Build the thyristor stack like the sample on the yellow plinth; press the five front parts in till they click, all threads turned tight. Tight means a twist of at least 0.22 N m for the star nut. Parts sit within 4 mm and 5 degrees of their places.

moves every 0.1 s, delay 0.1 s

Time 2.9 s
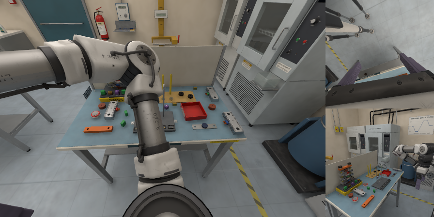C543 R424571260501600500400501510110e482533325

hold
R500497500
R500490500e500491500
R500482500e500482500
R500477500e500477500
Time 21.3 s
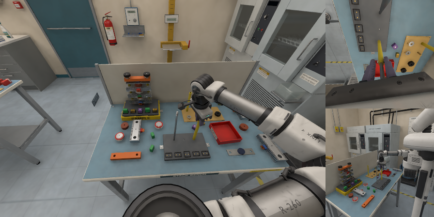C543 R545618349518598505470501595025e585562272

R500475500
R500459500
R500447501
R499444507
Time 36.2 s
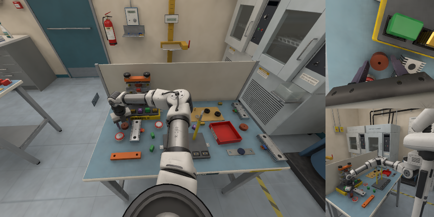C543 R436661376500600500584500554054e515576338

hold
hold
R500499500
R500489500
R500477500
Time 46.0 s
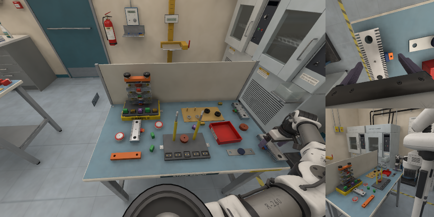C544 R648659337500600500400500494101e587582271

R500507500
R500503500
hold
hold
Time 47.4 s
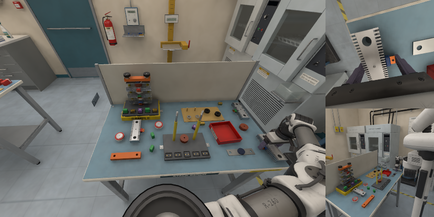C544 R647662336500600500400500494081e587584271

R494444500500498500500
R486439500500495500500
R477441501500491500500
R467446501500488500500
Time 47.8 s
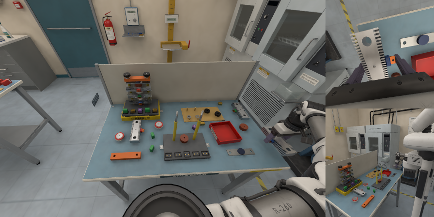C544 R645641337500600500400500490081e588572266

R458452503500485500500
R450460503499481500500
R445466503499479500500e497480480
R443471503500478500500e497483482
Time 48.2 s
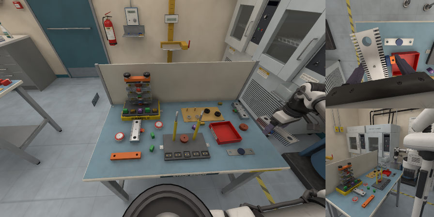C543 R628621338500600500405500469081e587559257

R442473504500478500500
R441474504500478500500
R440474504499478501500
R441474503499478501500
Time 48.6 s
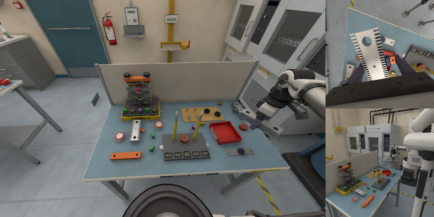C543 R604610340501600500420501440081e585551250

R441473504500478500500
R441474504500477500500e500500505
R441473504500477500500e502506511
R441474504500478501500
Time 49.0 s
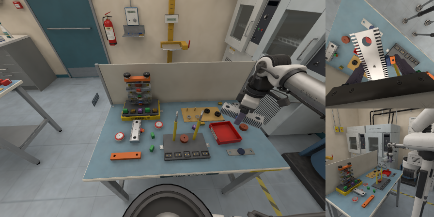C543 R580599341501600500443500418081e584547251

R441474504500478501500
R441473504500478500500
R441474504500478500500
R443481503500478500500
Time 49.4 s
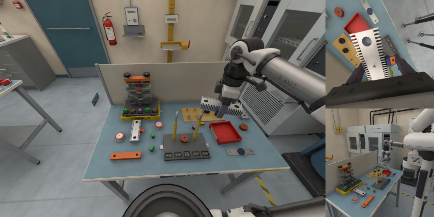C543 R556588343500600500472500404081e582544258

R448491503500480501500
R460509503500485501500
R474524502501490501500e502513515
R487528501501495500500
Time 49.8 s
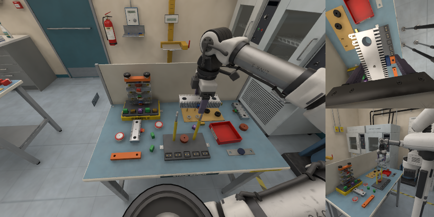C543 R534585344500600500500500400081e579541268

R496521500
R500510500
R500502500500500501500
hold
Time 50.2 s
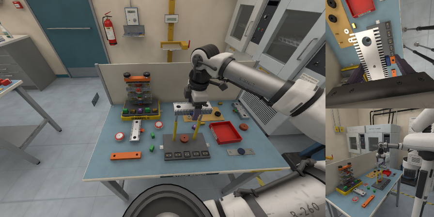C544 R531594345500600500505500400081e581545270

hold
hold
R499504503500499500500
R499511506499499500500
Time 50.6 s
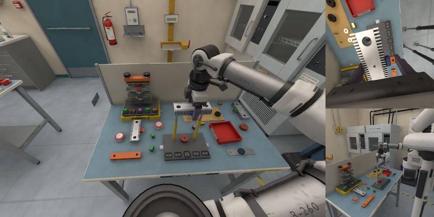C544 R531594345500600500505500400081e581545270

R499518505
R500522501
R500524499
R500523499
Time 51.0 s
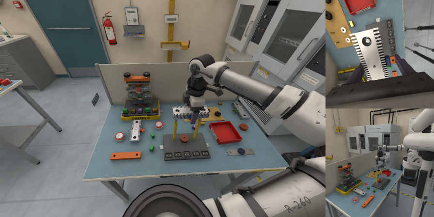C544 R530604346500600499506499400081e581548272

R500520500
R500516499
R500511499
R500507500
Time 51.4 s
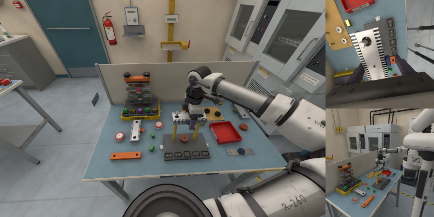C544 R530612346500600499506499400081e583552273

R500505500
R500504499
hold
R500499500
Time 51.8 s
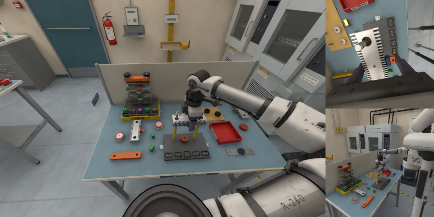C544 R530615346500600499506499400081e583554273

hold
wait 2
R500506500e502507501
R500516500
R500526499
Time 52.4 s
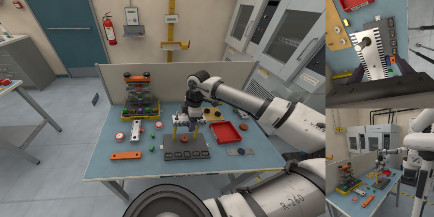C543 R531617346500600499506499400081e583555273

R500533499
R500536500
R500537500
R500537500
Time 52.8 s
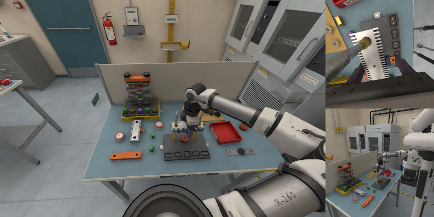C543 R530631346500600499506499400081e584562275

R500536499
R500529500
R500522500
R500513500
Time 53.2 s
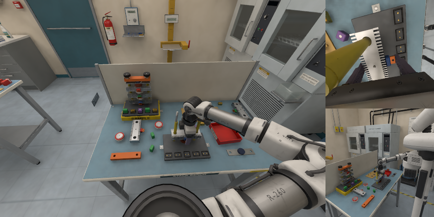C544 R530647346500600498506498400081e585569277

R500507500
R500503500
R500502500
hold
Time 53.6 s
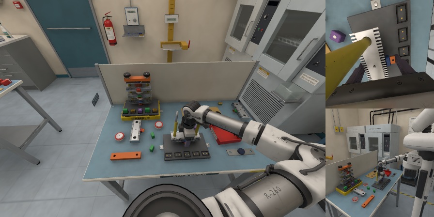C544 R530651346500600499506499400081e585571277

hold
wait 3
R500500499500500500510
R500500499500500500509
hold
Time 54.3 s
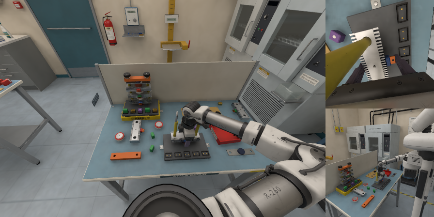C543 R530652346500600499506499400081e585572277

R500499500
hold
hold
hold
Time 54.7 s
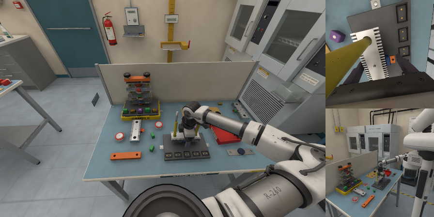C543 R530652346500600499506499400090e585571277

hold
R500490500
R500478500e500492497
R500463499
R499452499
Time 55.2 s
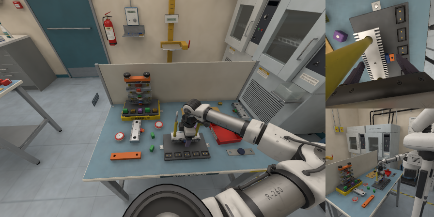C543 R530647346500600499506499400090e585570277

R499444499500499500500
R496442499500497500500
R488445499500491500500
R479453499499484500500
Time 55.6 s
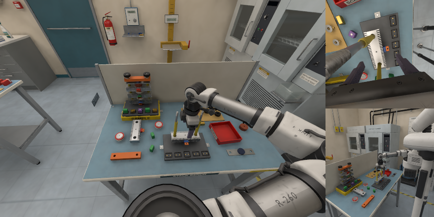C543 R530624346500600499508499400090e584558274

R468470498499476500500
R459488497500469500500e491502526
R454505496500465500500
R453516496500463500500
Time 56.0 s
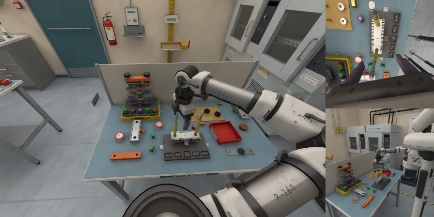C543 R517610345500600499540499408090e580553281

R452522496500463500500
R451524497501463501500
R451525497500463501500
R452524496500463500500
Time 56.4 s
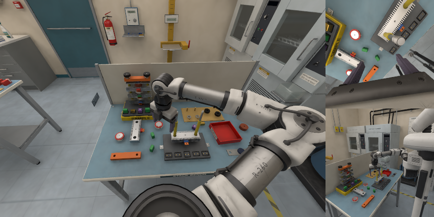C543 R497619344500600500582500443090e574558296

R452524496501463500500
R453524497501464501500
R456522497500466501500e469517533
R460520498500469500500e471516529
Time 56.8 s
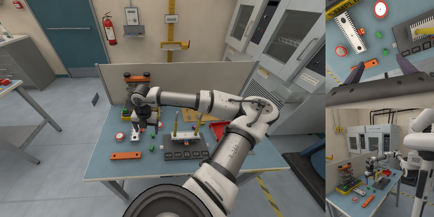C543 R476629342500600500600500494090e562565313

R470515498501477500500e476512521
R480509498501485500500
R491504499500493501500
R497501500500498501500
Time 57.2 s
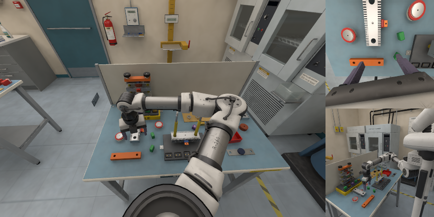C543 R463636341501600500596499530090e551570323

hold
hold
B501498500
B504492500
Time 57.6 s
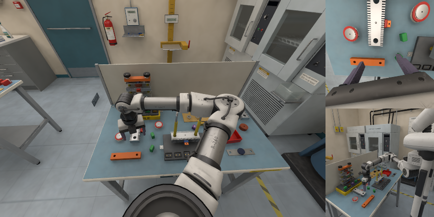C543 R462636341500600500595500531090e551570323

B508484500
B513477500
B517470499
B519465499
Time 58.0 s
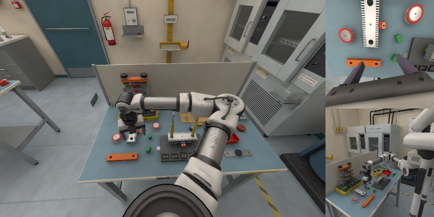C543 R462636341500600500595500531090e551570323

B521462500
B521461500
B521462500
B519465499
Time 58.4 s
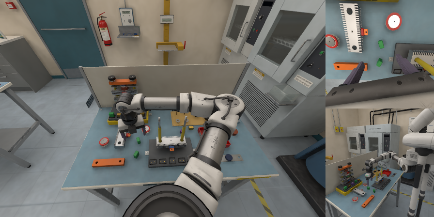C543 R462636341500600500595500531090e551570323

B517469499
B514475500
B510482500
B506490500
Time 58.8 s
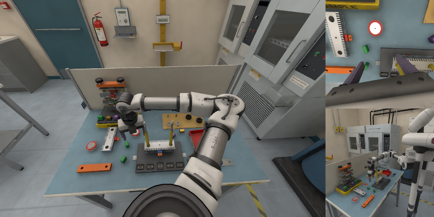C544 R462636341500600500595500531090e550570323

hold
hold
hold
hold
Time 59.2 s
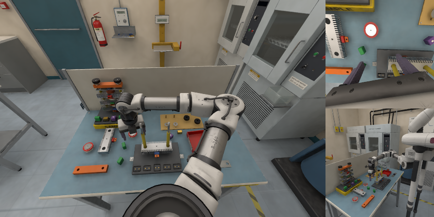C543 R462636341500600500595500531090e551570323

hold
hold
hold
R489500499500501500500
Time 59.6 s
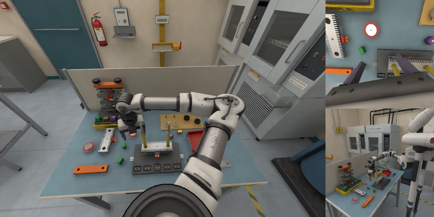C543 R462636341500600500595500531090e551570323

R475501498500503500500
R459502497500504500500
R447502496500506500500
R439502495500507500500
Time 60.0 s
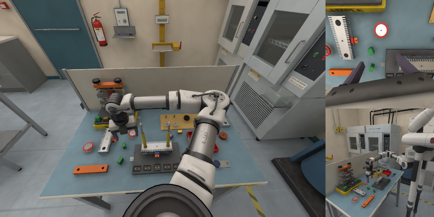C543 R449637340500600500596500527090e542570329

R437502495500507500500
R436502495500506501500
R436502494500507501500
R436502495500507501500e436506506
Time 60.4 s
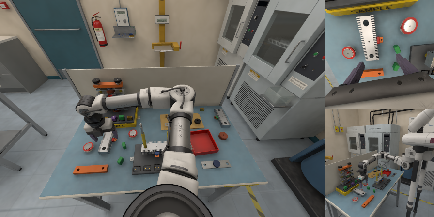C543 R422638338500600500599500517090e516571338

R437502495500507501500e440509502
R445502496500506501500
R456504497500504501500
R473510498501503501500
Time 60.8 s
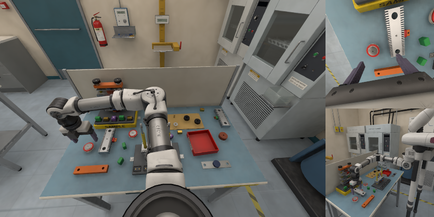C543 R398640336501600499600499508090e490574339

R488513500
R497510501
hold
hold
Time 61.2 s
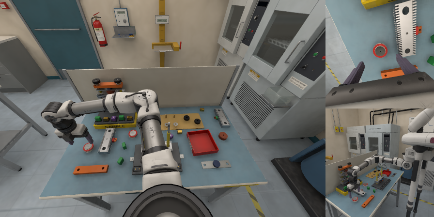C543 R392644335500600500600500506090e483576338

hold
hold
Re498490499
Re496474497
Re494464495
